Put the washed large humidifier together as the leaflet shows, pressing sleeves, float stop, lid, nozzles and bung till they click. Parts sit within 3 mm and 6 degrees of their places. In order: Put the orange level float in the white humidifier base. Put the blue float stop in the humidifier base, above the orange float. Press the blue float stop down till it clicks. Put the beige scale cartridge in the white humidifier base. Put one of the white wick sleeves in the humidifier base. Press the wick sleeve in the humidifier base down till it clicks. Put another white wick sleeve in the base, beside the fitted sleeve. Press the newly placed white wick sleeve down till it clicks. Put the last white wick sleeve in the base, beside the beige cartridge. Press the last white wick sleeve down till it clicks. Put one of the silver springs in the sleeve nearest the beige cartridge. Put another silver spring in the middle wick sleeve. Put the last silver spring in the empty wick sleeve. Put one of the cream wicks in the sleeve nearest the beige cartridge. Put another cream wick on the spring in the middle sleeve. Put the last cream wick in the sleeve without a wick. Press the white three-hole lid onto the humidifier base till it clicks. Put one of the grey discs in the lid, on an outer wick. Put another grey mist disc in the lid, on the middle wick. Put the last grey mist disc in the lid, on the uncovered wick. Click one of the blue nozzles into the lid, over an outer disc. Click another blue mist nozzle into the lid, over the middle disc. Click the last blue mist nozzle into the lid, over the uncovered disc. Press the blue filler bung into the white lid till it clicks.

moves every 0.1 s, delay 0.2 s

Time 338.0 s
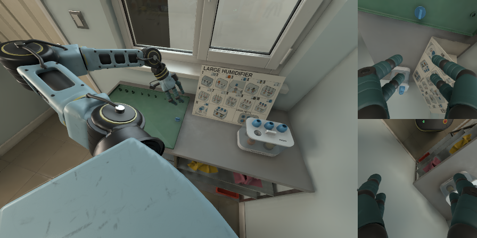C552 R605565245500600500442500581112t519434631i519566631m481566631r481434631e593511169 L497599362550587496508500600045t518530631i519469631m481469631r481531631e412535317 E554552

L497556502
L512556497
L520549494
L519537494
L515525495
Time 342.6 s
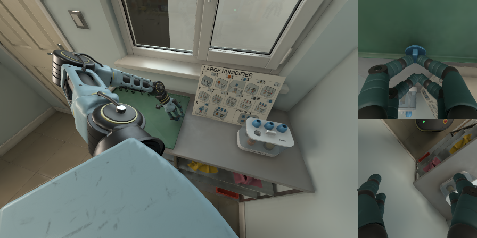C552 R605565245500600500442500581112t519434631i519566631m481566631r481434631e593511169 L500635362553584489520500598001t518505630i519488630m481497631r481506630e421545330 E554552

L480437502
L486435499
L502441493
L522452485e499497497
L541467479500502500500e508502511
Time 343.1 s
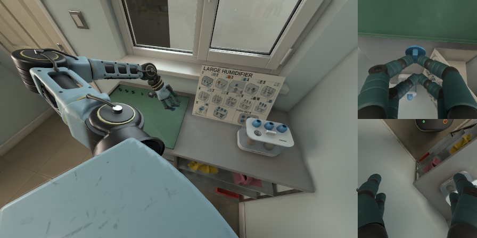C552 R605565245500600500442500581112t519434631i519566631m481566631r481434631e593511169 L494612364553584490519499598001t518505630i519488630m481497631r481506630e413539319 E554552

L555481474e515507522
L563490472500502500500
L566495471
L566497470499502499500
L566497470
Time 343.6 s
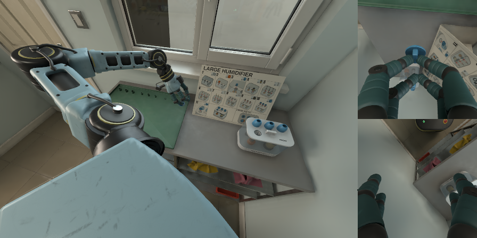C552 R605565245500600500442500581112t519434631i519566631m481566631r481434631e593511169 L509598356552584489521500598001t518505630i519488630m481497631r481506630e416539323 E554552

L566497470
L566497470500501499500
L566497470
L566497470501501499500e562525527
L566497470501501499500e566521522
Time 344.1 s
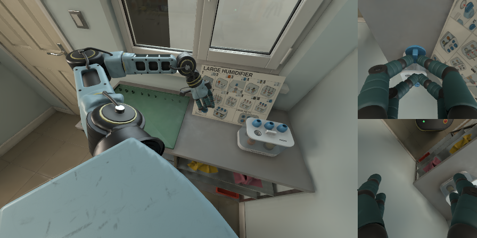C552 R605565245500600500442500581112t519434631i519566631m481566631r481434631e593511169 L537597344552584487523501597001t518505630i519488630m481497631r481506630e432548339 E554552

L566497470
L566498470500501499500
L566497470500501499500
L565498470500502499500
L564500471
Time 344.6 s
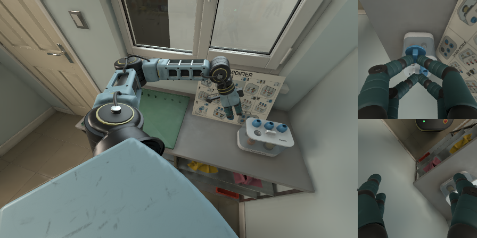C552 R604565245500600500442500581112t519434631i519566631m481566631r481434631e593511169 L564596332552584487525500597001t518505630i519488630m481497631r481506630e459557347 E554552

L557507474
L546518479
L530525486501500499500
L515527493
L505521497
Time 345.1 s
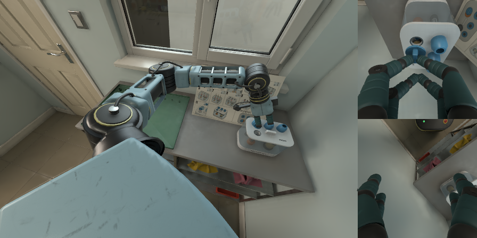C552 R604565245500600500442500581112t519434631i519566631m481566631r481434631e592511169 L589598321552584485527501596001t518505630i519488630m481497631r481506630e486561345 E554552

hold
hold
hold
hold
hold
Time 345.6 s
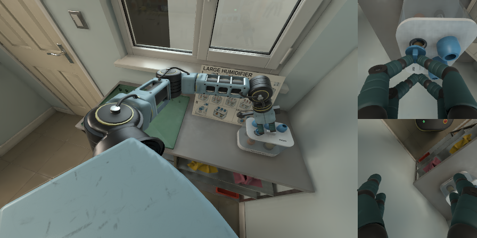C552 R604565244500600500442500581112t519434631i519566631m481566631r481434631e593511169 L593606319552584485527500596001t518505630i519488630m481497631r481506630e490564343 E554552

Lt500479487i500535476
hold
L498500500
hold
hold
L499499500
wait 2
L499500500t500476485i500538472m500536470r500465472
L500503501i500539471m500537469r500464471
L500505502499501501500
